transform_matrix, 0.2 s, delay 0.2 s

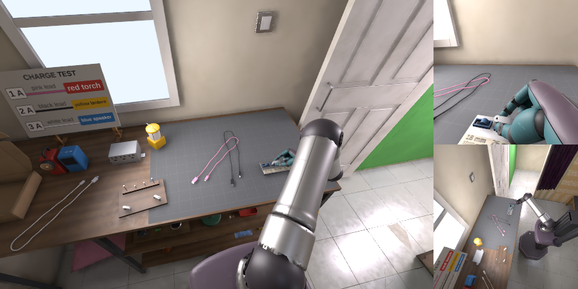R 504 -302 47, 30 68 -67, 95 -14 28, 0, tips 15 35 125, 16 57 126, 7 45 66, -10 41 59, -22 40 54. Base. Camera 19 131 803, 65 -17 -74, -26 -97 0
matrix: -0.098 0.949 0.298 0.504 0.725 -0.138 0.675 -0.302 0.682 0.282 -0.675 0.047; gripper: 0.000; thumb: 0.015 0.035 0.125; index: 0.016 0.057 0.126; middle: 0.007 0.045 0.066; ring: -0.010 0.041 0.059; little: -0.022 0.040 0.054
base: 0.000 0.000 0.000

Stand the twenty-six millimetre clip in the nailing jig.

matrix: 0.084 0.990 0.110 0.512 0.727 -0.137 0.673 -0.301 0.682 0.023 -0.731 0.044; thumb: 0.016 0.043 0.123; index: 0.017 0.049 0.124; little: -0.022 0.040 0.053
